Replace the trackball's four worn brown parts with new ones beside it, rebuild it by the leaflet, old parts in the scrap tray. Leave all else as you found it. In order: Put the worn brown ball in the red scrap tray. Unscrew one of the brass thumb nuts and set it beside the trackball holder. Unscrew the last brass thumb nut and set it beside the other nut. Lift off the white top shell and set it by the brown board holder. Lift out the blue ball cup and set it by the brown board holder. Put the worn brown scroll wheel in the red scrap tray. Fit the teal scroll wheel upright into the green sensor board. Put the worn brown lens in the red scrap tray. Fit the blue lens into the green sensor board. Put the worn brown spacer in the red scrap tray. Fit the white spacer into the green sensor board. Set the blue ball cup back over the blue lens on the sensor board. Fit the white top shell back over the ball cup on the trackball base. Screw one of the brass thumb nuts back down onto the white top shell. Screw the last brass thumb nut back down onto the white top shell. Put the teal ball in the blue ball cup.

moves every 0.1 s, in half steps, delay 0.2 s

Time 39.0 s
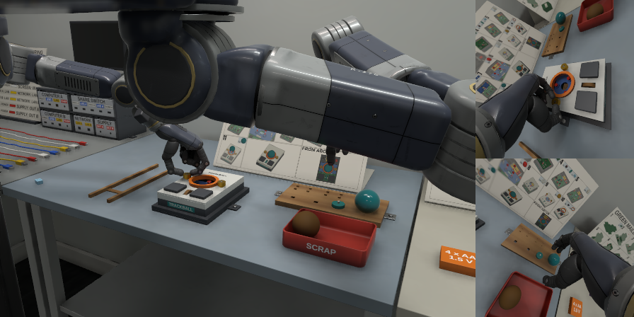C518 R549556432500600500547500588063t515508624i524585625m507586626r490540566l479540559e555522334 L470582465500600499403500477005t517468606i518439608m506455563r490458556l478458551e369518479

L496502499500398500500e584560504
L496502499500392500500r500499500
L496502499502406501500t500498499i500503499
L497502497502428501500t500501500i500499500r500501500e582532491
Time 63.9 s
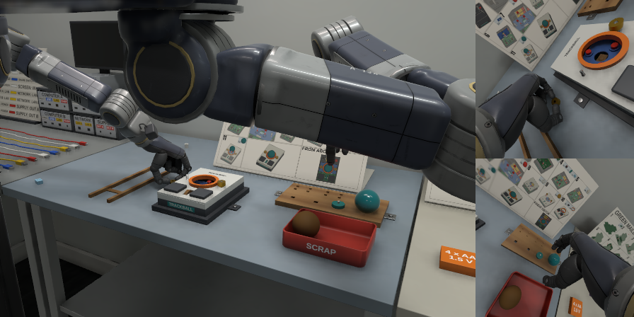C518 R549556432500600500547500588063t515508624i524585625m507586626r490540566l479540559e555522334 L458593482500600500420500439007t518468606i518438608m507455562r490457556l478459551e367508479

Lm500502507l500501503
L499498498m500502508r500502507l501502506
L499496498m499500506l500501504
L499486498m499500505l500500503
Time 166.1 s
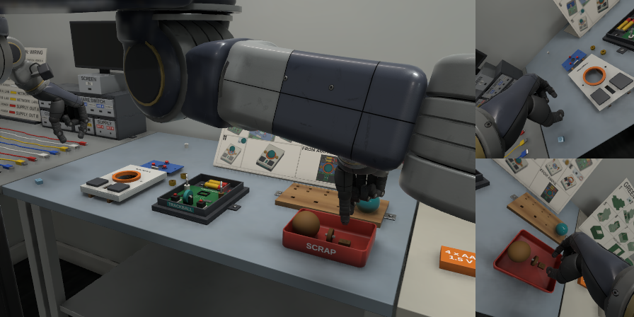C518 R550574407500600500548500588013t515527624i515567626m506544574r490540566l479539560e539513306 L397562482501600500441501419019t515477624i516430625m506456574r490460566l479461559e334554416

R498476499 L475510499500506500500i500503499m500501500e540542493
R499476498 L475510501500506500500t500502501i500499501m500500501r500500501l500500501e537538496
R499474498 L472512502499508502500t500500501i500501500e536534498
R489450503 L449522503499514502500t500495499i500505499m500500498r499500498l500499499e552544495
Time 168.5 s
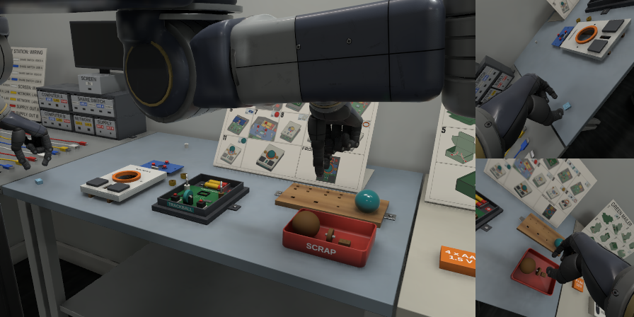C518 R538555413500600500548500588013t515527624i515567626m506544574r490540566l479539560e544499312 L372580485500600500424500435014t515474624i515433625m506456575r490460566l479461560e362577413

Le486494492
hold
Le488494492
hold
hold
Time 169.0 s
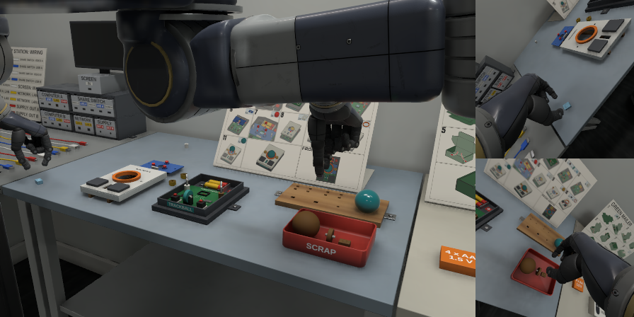C518 R538555413500600500548500588013t515527624i515567626m506544574r490540566l479539560e544499312 L372580485500600500424500435014t515474624i515433625m506456575r490460566l479461560e360576412

L501506496500496500500
L502516494500492500500e531516495
L502530494500492500500e550522494
L501540496500494500500t500496500i500503500e555522491
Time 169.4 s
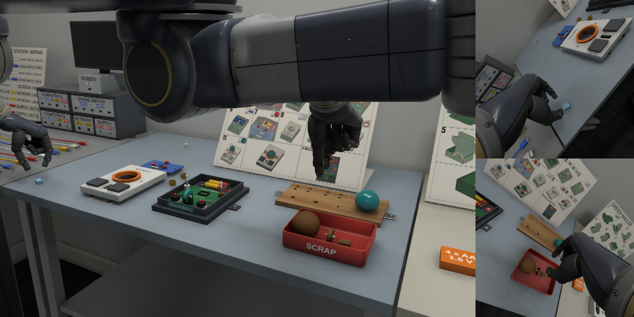C518 R538555413500600500548500588013t515527624i515567626m506544574r490540566l479539560e544499312 L372581484500600500425500434014t515474624i515433625m506456575r490460566l479461560e360576411

L501536498500496500500i500504500e546516493
L499524498t500496500e530510497
L499512498t500496500i500504500
Li500504500
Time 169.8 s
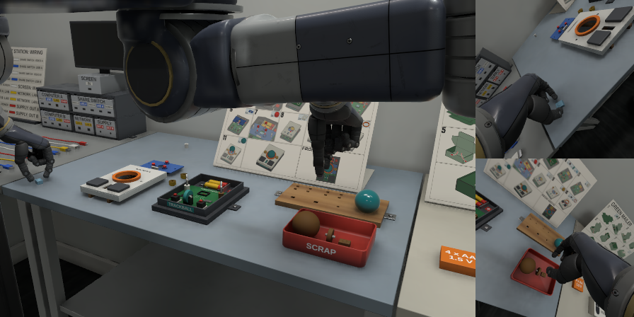C518 R538555413500600500548500588013t515527624i515567626m506544574r490540566l479539560e544499313 L372589484500600500428500431009t515470624i515435625m506457575r490460566l479461560e370580410

Lt500497500i501504500
Lt500497500i501504500
Lt500496500i501504500
Lt500499500i500501500
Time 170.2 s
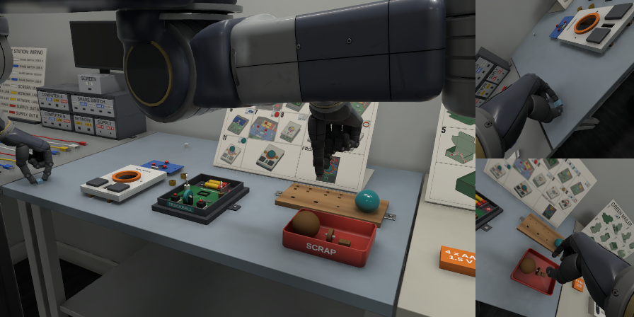C518 R538555413500600500548500588013t515527624i515567626m506544574r490540566l479539560e544499312 L372590484500600500428500431004t515467624i516439625m506457575r490460566l479461560e372581409

Lt500495498i500505498m500500498r500500499l500500499
L498490499t501491497i501509497m500500497r500500497l500500497
L500476500t501490496i502510496l501500497e490498512
L501456498t501489497i502510497m500500497r500500497e486496525
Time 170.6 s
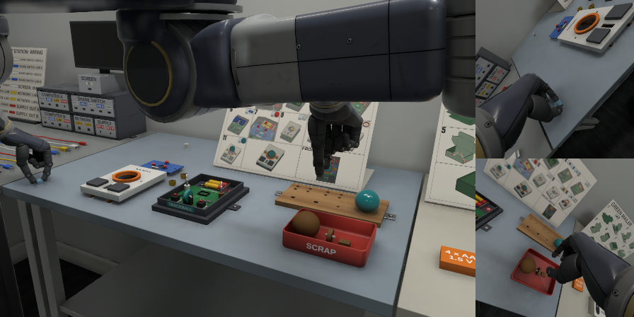C518 R538555413500600500548500588013t515527624i515567626m506544574r490540566l479539560e544499312 L372589484500600500428500431003t515466624i516441625m506456574r490460565l479461559e372581409

L505438497m500500497r500500497l501499497e479492535
L521422498502498501500m500500497
L543416496504496501500m500500497r500500497
L568434495506494500500m500500497r500499497l500500498e480488525
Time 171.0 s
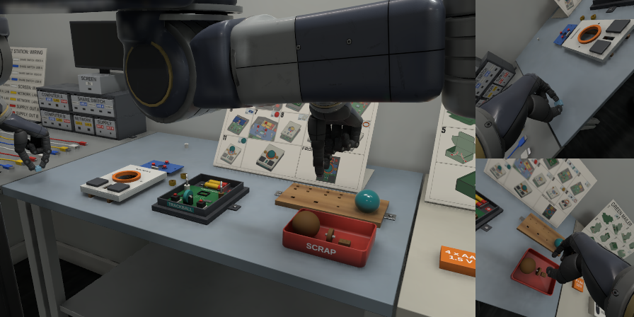C518 R538555413500600500548500588013t515527624i515567626m506544574r490540566l479539560e544499312 L373579484500600500428500430001t515465624i516441625m506456570r490460562l479461555e368580414

L592460494507494498500e502498513
L604482494507492498500m500500497r500499497l500500498e523508507
L607494492508492500500
L607500492508492500500
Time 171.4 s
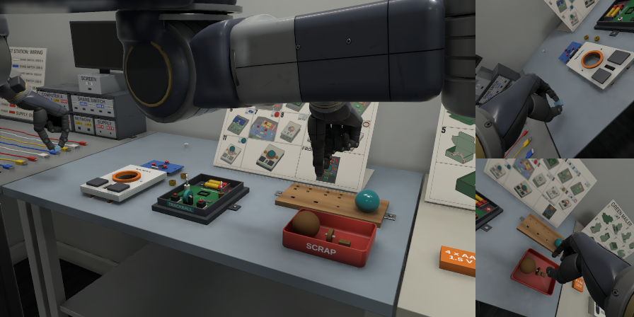C518 R538555413500600500548500588013t515527624i515567626m506544574r490540566l479539560e544499312 L390566483500600505431503427001t515465624i516441625m506456567r490459558l479460553e364578420

L607500492509492498500m500499498r500499499l500499499
L605500490509492498500
L605498486509492498500
L604498481509492498500m500500499r499499499l500499499e516498530
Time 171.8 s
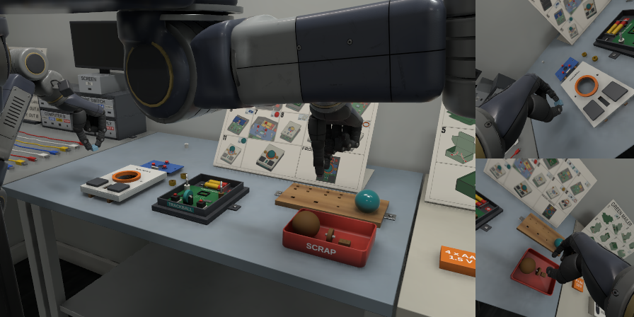C518 R538555413500600500548500588013t515527624i515567626m506544574r490540566l479539560e544499313 L413566482499599511436507423002t515465624i516441625m506456564r490458557l478460552e372580422

L604500475511492499500e520494539
L603500470511492499500e532494547
L602500466508492500500e542488561
L599500461508490500500e552480570
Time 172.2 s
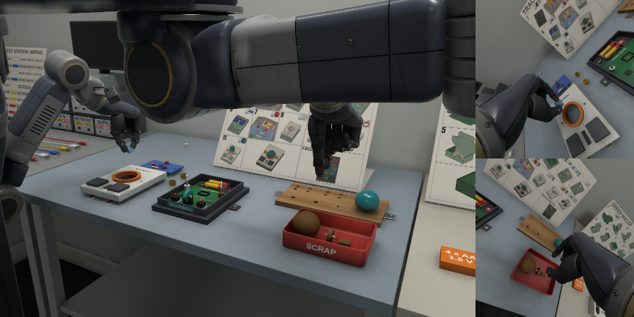C518 R538555413500600500548500588013t515527624i515567626m506544574r490540566l479539560e544499312 L439566476498598518442513420002t515465624i516441625m507455563r490457556l478458551e379579431

L599500457509490498500e565476570
L597500454509492498500
L597502454509492498500
L593514455509492498500
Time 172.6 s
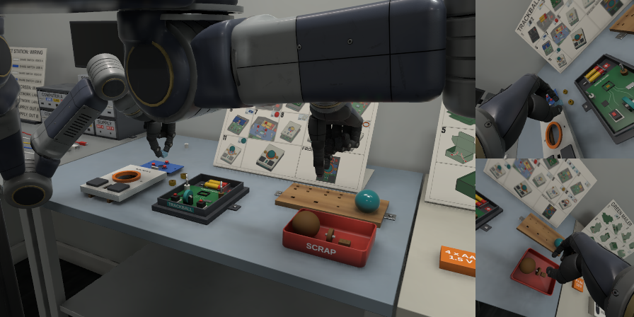C518 R538555413500600500548500588013t515527624i515567626m506544574r490540566l479539560e544499312 L461566468496597524447519417002t515465624i516441625m507455563r489457556l478458551e393574446

L585532459509494498500
L559554470506496500500e530500490
L530568482e495512482
L511558493501500498500
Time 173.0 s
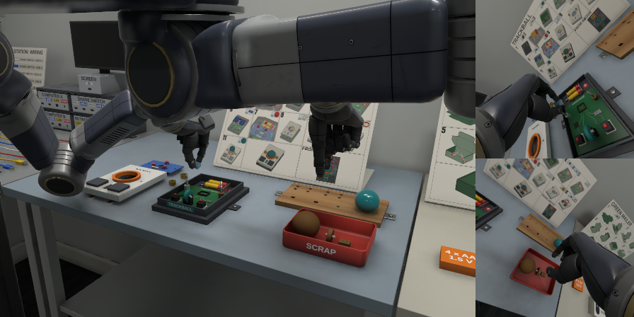C518 R538555413500600500548500588013t515527624i515567626m506544574r490540566l479539560e544499312 L478571460495595530451524416002t515465624i516441625m507455563r489457556l478458551e407571448

L501536498
L496516499
L496506499
L498502499500500500500
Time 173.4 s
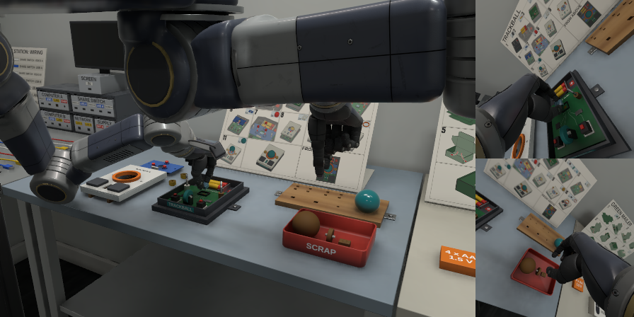C518 R538555413500600500548500588013t515527624i515567626m506544574r490540566l479539560e544499312 L481582459495595530452524416002t515465624i516441625m507455563r489457556l478458551e404574445

Lt502490497r500499500
hold
hold
hold
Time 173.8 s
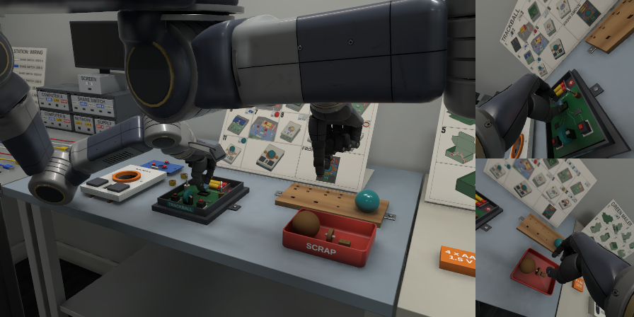C518 R538555413500600500548500588013t515527624i515567626m506544574r490540566l479539560e544499312 L481583459495595530452524416002t516465624i516441625m507455563r490457556l478458551e404574444

L496506499500498500500
L496512499500496500500
L497510497
L500506494
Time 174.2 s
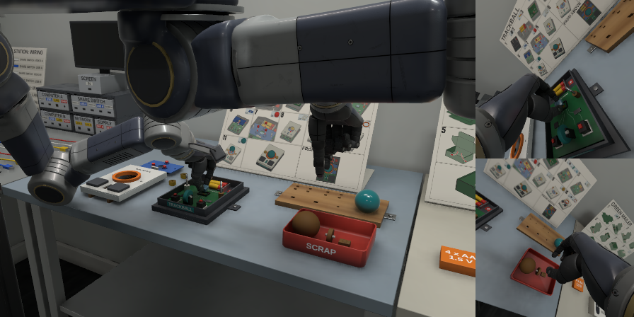C518 R538555413500600500548500588013t515527624i515567626m506544574r490540566l479539560e544499312 L481584459494595530453524415002t516465624i516441625m507455563r490457556l478458550e404575444

L500502494498500499500
L500500494496500499500
L499500498492500498500
L497500503485500495500
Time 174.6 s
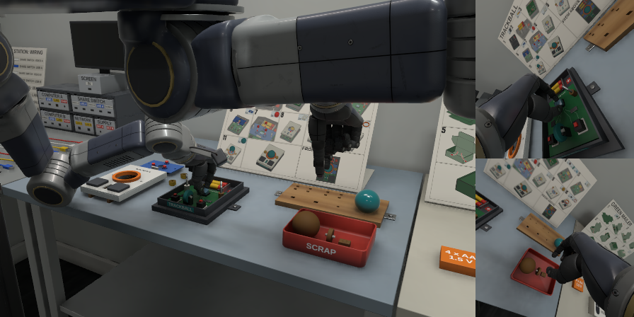C518 R538555413500600500548500588013t515527624i515567626m506544574r490540566l479539560e544499312 L481585458494596529454523414002t516465624i516441625m507455563r490457556l478458550e404575443

L496500505478500496500
L496500505476500495500t501492498i500508498
L496500505480500496500t500497499i500503499
L497500503489500497500t500501500i500499500
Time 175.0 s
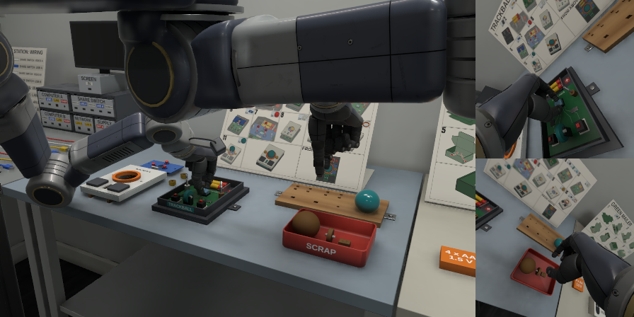C518 R538555413500600500548500588013t515527624i515567626m506544574r490540566l479539560e544499312 L481585458497599515454512412002t516465624i516441625m507455563r490457556l478458550e403575442

L498498501494500498500t500502500i500498500
Lt500503500i500497500
Lt500504500i500496500
Lm500500501r500501501l500500501
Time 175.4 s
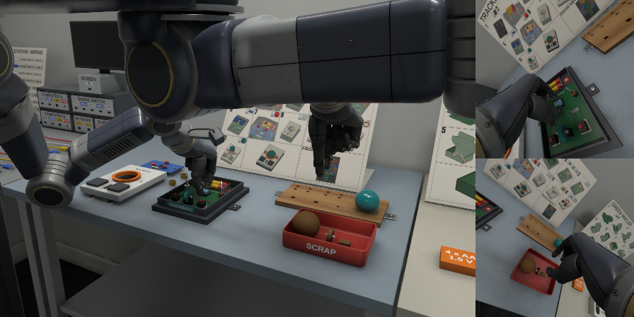C518 R538555413500600500548500588013t515527624i515567626m506544574r490540566l479539560e544499312 L481585458498600509454507411005t516467624i516439626m507455563r490457556l478458550e402576442

Lm500500504r500502503l500501503
Lt500501500m500501504r501503505l501503504
Lt500501500i499499500m500501508r500502506l501501504
hold
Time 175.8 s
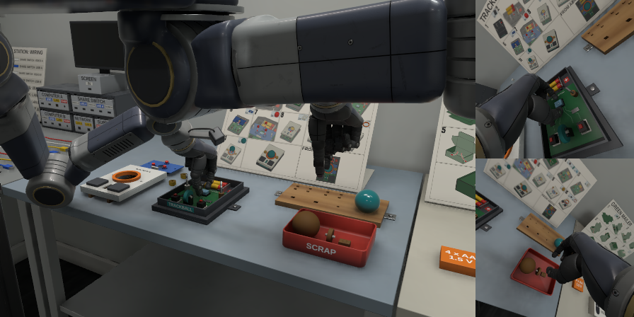C518 R538555413500600500548500588013t515527624i515567626m506544574r490540566l479539560e544499312 L481585458498600509454507411010t515470624i516435626m507456565r490458558l478459552e402575442

L498494499m500499504l500500502
L498482499m500500502r500500502l500500502
L496460499m500500502r500500502
L496434499r500500502l500500502
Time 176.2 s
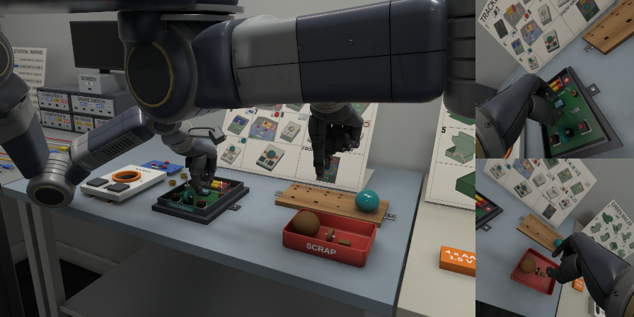C518 R538555413500600500548500588013t515527624i515567626m506544574r490540566l479539560e544499312 L481585458498600509454507411011t515471624i515435626m507456572r490460563l478460556e403575443

L498432499m500500502r500500502
L498450499e529474530
L498466499l501500501e522488509
L496472499e524504482
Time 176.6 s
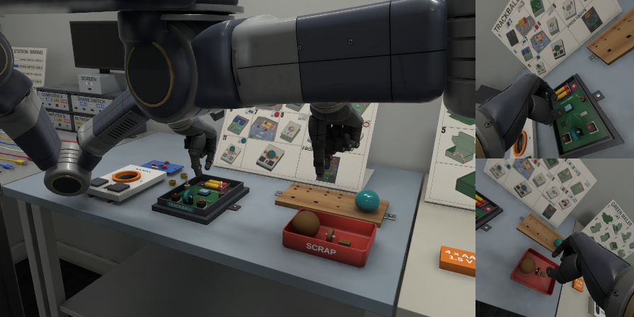C518 R538555413500600500548500588013t515527624i515567626m506544574r490540566l479539560e544499312 L481572458498600509454507411011t515471624i515435626m507457574r490460565l478460558e409571448

L501468498501500498500e536520450
L501468498l500501501e546530418
L496476501e544526411
L491480502e536514429
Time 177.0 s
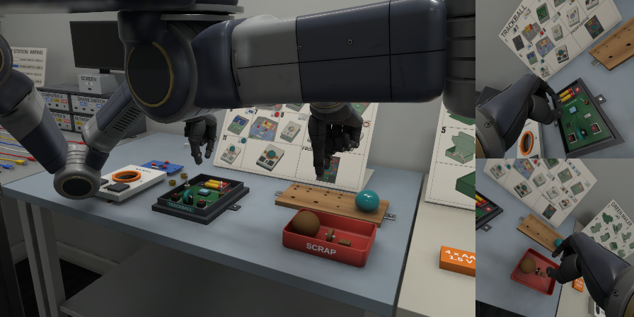C518 R538555413500600500548500588013t515527624i515567626m506544574r490540566l479539560e544499312 L481564458499600509454507411011t515471624i515435626m507457574r490460566l479461559e418573439

L486470506e541502441
L477456514e553492436
L471448520500500500500e562482433
R496500501i500499500 L458452527498500501500e558476446
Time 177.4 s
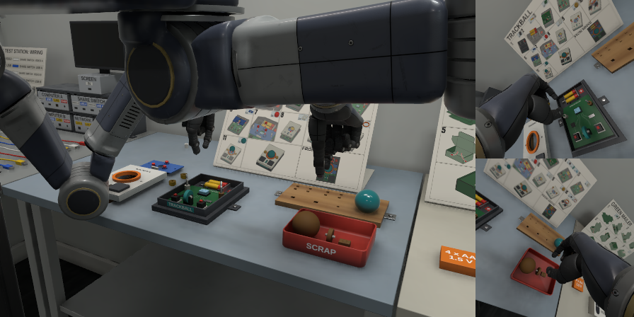C518 R538555413500600500548500588013t515527624i515567626m506544574r490540566l479539560e544499312 L479558460499600509454507411011t515471624i515435626m507457574r490460566l478461560e427574425

R487502509 L436466539e542478471
R471504520 L419478555498500499500e528484492
R454508536 L411488561496500499500e518486510
R439512549500498500500 L408496562e513486521
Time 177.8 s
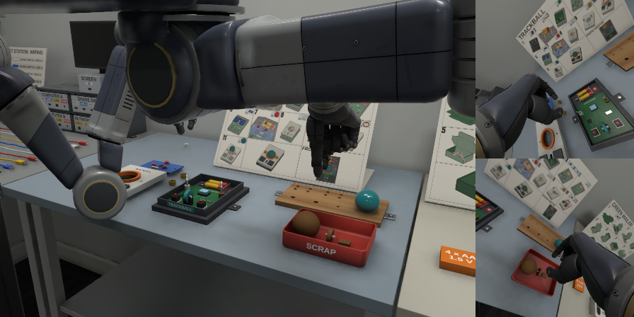C518 R536556415500600500548500588013t515527624i515566626m506544574r490540566l479539560e547499316 L466550468499600507454505411011t515471624i515435626m507457574r490460566l478461560e437570417

R428514560 L411500561498500499500e515482527
R423516562 L411500559498500499500e521474534
R422516564 L411498559498500501500e527466544
R420516566 L409498560498500501500e526458554
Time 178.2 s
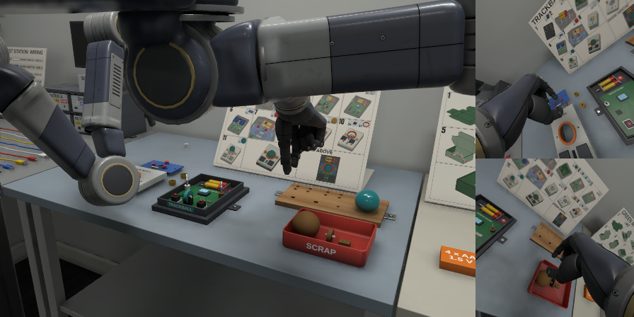C518 R524559425500600500547500588012t515527624i515566626m506544574r490540566l479539560e556499334 L450550480500600504454504411011t515471624i515435626m507457574r490460566l478461560e439567421

R420516566 L409498560496500499500e521452563
R420516564 L414502556e515452561
R418516563 L425514548498500499500e513458548
R424522559 L441524537e510468530
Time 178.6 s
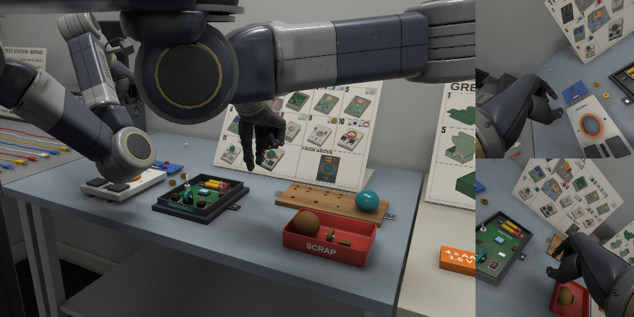C518 R507563440500600500547500588012t515527624i515566626m506544574r490540566l479539560e560501368 L431550494500600501454501411011t515471624i515435626m507457574r490460566l478461560e445558432

R440536547 L468526517499500502500e507486506
R460544530 L489522503e505500491
R481536513 L499510498e503504490
R493522502
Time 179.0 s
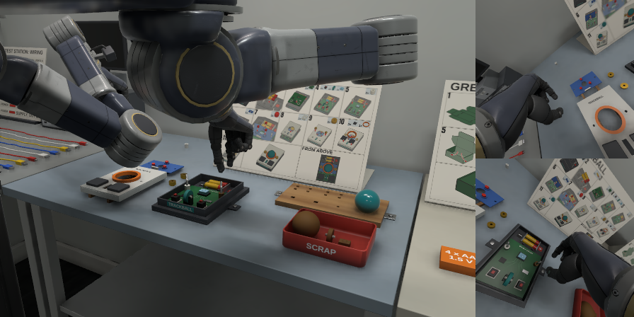C518 R492571453500600500547500588012t515527624i515566626m506544574r490540566l479539560e551507397 L421555501500600500454500411011t515471624i515435626m507457574r490460566l478461560e447551439

R498510499
hold
L498500499
hold
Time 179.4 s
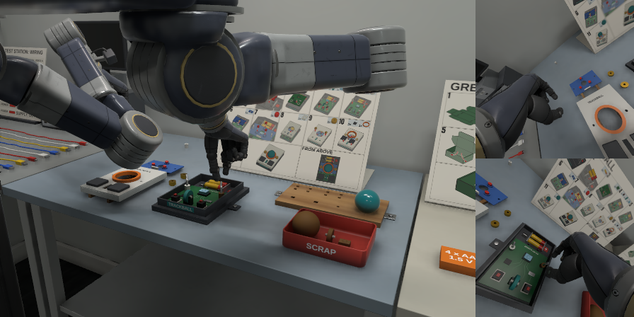C518 R492574453500600500547500588012t515527624i515566626m506544574r490540566l479539560e550509398 L421556500500600500454500411011t515471624i515435626m507457574r490460566l478461560e448552438

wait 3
R499512498
R497526497
R496540499
R498548499t500504500i500495500e494522507
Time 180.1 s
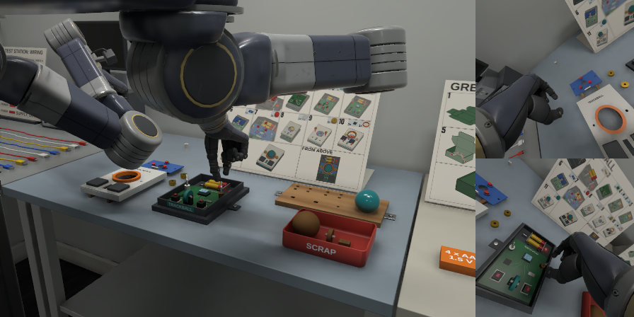C518 R492575453500600500547500588012t515527624i515566626m506544574r490540566l479539560e550510398 L421556500500600500454500411011t515471624i515435626m507457574r490460566l478461560e448552438

R499540498t500505500i500494500
R499526498i500494500
R499512498t500504500i501494500
Rt500504500i501494500
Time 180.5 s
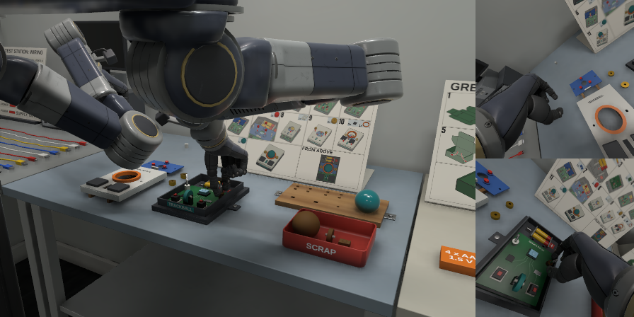C518 R491585453500600500547500588007t515531624i515561626m506544574r490540566l479539560e549515399 L421556501500600500454500411011t515471624i515435626m507457574r490460566l478461560e447552438

Rt500504500i500498499
Rt500501500i500496499
R499500498t500505498i501492497m500500499r500500499l500500499
Rt501509497i502487496m500500497r500500497l500500497
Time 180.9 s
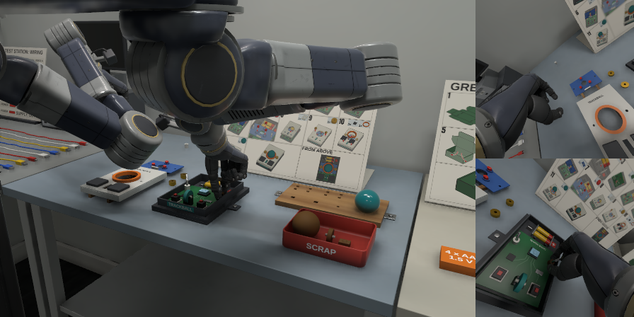C518 R491586453500600500547500588003t515533625i516559626m506544574r490540566l479539560e549516399 L421556500500600500454500411011t515471624i515435626m507457574r490460566l478461560e447552438

R499498498t501511496i502486495l501500497
R499488498m500500497r500500497
R499476498m500500497r500500497l501501497
R499464498m500500497
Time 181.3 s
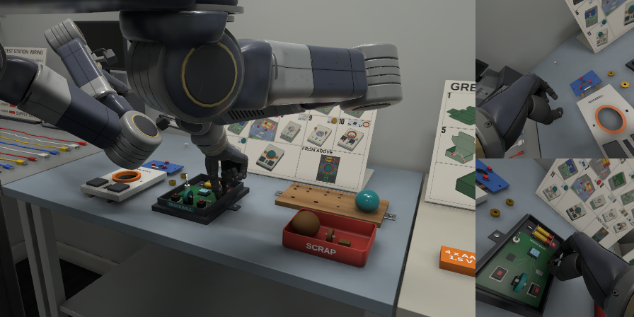C518 R491586453500600500547500588001t515535624i516557626m506544572r490540564l479539557e549516399 L421556501500600500454500411011t515471624i515435626m507457574r490460566l478461560e447552438

R499458498m500500497r500500497
R499454498m500500497r500500497l500500498e502470499
R501452496
R512446489m500500497r500501497l500500498
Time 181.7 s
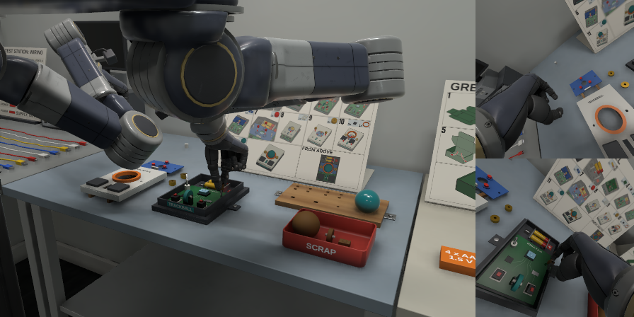C518 R491579453500600500547500588001t515535624i516557626m506544569r490540561l479540554e550513398 L421556501500600500454500411011t515471624i515435626m507457574r490460566l478461560e447552438

R530442478
R554460458e536470421
R576484441m500500497r499501499l500501499e545478384
R584496436e539486363
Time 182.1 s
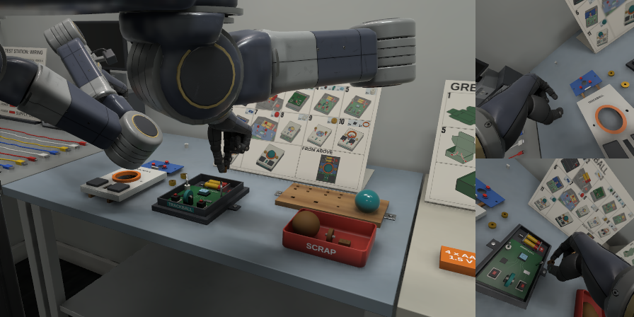C518 R495568451500600500547500588001t515534624i516557626m506544566r490541557l479540552e552506393 L421556501500600500454500411011t515471624i515435626m507457574r490460566l478461560e448552439

R584500436e528490352
R584498436m500501499r500502499l500501499e508490348
R584498436e490488347
R584500436e475484348
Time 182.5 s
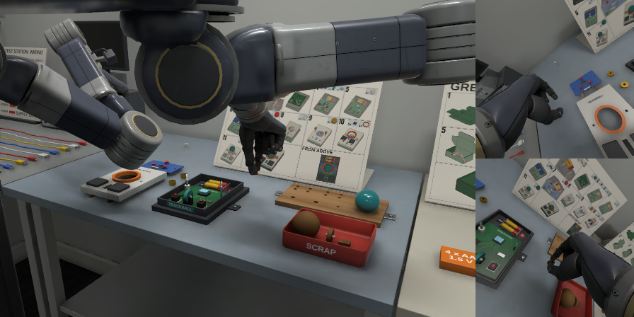C518 R512566438500600500547500588001t515534624i516557626m507544563r490541557l478541551e560502365 L421556500500600500454500411011t515471624i515435626m507457574r490460566l478461560e447552438

R584500436
R584498436
R586500436
R586500436e435472411
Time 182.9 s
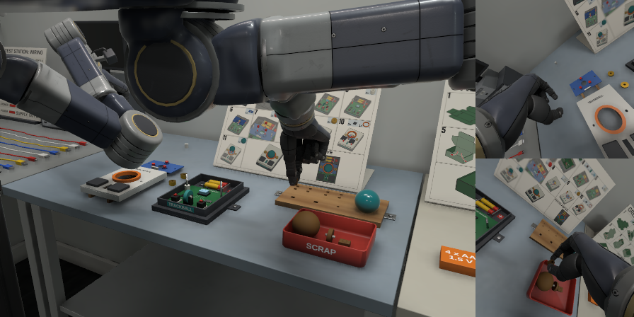C518 R531566424500600500547500589002t515534624i516557626m507545562r490543556l478542551e555499331 L421555500500600500454500411011t515471624i515435626m507457574r490460566l478461560e447551438

R581504439e440474428
R566524449e460500452
R549544463e481522471
R525542478e495526488
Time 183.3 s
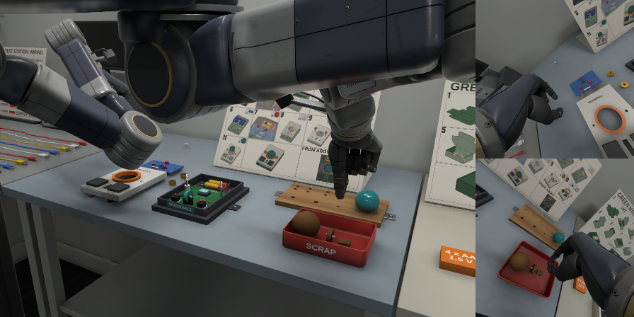C518 R551567408500600500547500588002t515534624i516557626m507545562r490543556l478542551e539494308 L421556500500600500454500411011t515471624i515435626m507457574r490460566l478461560e447552438

R509530492e503520497
R499514498
R496504499
hold
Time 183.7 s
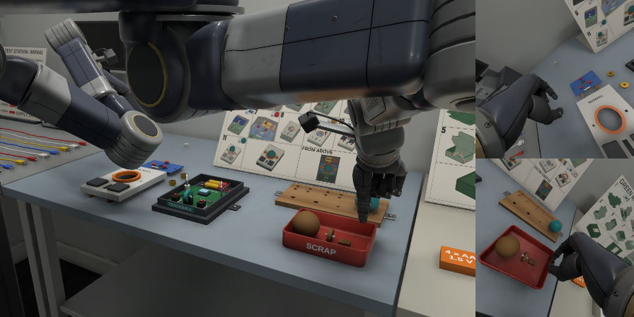C518 R556575404500600500547500588002t515534624i516557626m507545562r490543556l478542551e539498307 L421556500500600500454500411011t515471624i515435626m507457574r490460566l478461560e447552438

hold
hold
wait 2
R496498501
hold
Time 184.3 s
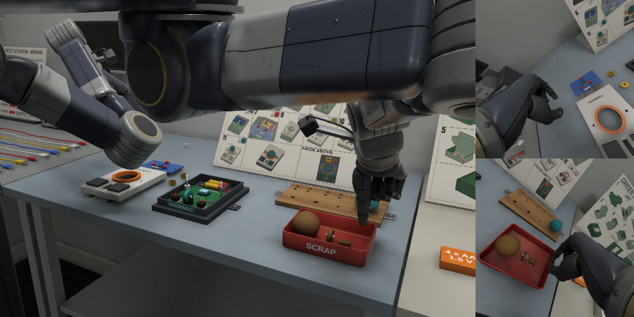C518 R556575404500600500547500588002t515534624i516557626m507545562r490543556l478542551e539499307 L421556500500600500454500411011t515471624i515435626m507457574r490460566l478461560e447552438

hold
hold
R496512501
R496526501
R496542499
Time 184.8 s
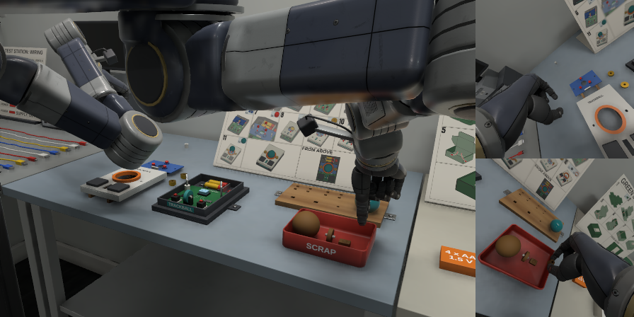C518 R556575405500600500547500588002t515534624i516557626m507545562r490543556l478542551e539499307 L421556500500600500454500411011t515471624i515435626m507457574r490460566l478461560e447552438

R497550497500502500500t500508498i502491497
R496544499t500503499i501497499
R496528499t500499500i500501500
R496512499t500498500i499502500
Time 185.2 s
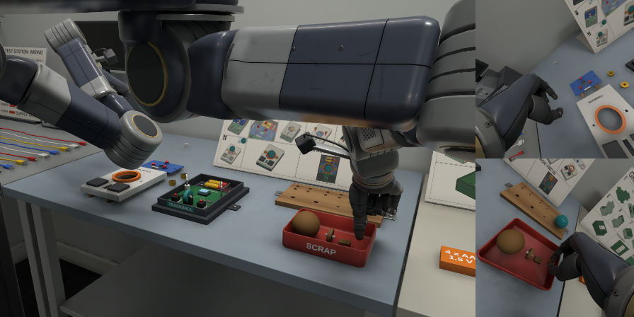C518 R555585405499600500548500588002t515534624i516557626m507545562r490543556l478542551e540510307 L421556500500600500454500411011t515471624i515435626m507457574r490460566l478461560e447552438

Rt500497500i499503500
Rt500496500i499504500
Rt500494500i499507500m500498504r500498504l500499504
Rt500497500m500499504r500499503l500499503
